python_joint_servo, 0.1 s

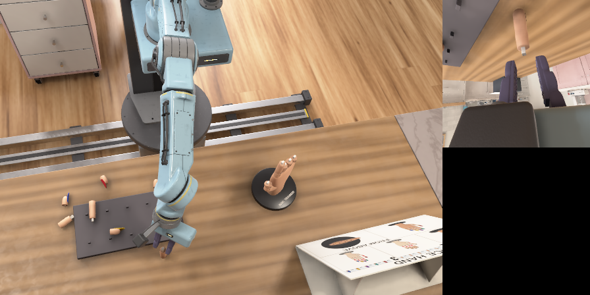R joints 5 68 -9 43 -23 55 -158, 828 -156 86, 35 -29 -89, 63 78 0, 24. Torso joints 500. Base. Camera 1141 -174 1129, -46 20 -87, 23 97 10
arm.servo_j([0.093, 1.182, -0.155, 0.742, -0.394, 0.959, -2.763])
arm.gripper.move(0.024)
torso.move(0.500)
base.move(0.000, 0.000, 0.000)

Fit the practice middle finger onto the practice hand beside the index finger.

arm.servo_j([0.089, 1.178, -0.159, 0.755, -0.394, 0.942, -2.751])
